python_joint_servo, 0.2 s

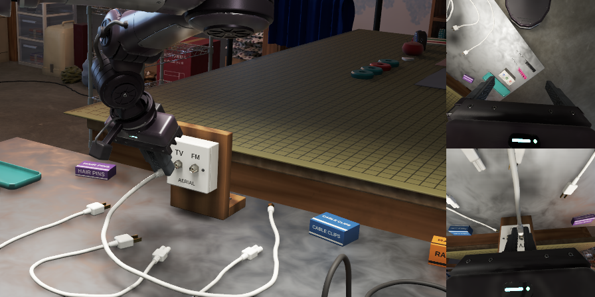R joints 10 85 -31 106 -48 -40 139, 473 -522 111, 43 -41 -81, 69 72 0, 12. L joints 132 -14 -126 52 -84 59 145, 543 -40 408, 0 0 -100, 0 100 0, 110. Torso joints 753. Camera -655 -329 509, 92 -24 -30, -24 -97 4
right.servo_j([0.181, 1.490, -0.537, 1.845, -0.841, -0.694, 2.431])
right.gripper.move(0.012)
left.servo_j([2.295, -0.241, -2.204, 0.906, -1.466, 1.031, 2.530])
left.gripper.move(0.110)
torso.move(0.753)

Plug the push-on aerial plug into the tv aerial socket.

right.gripper.move(0.000)
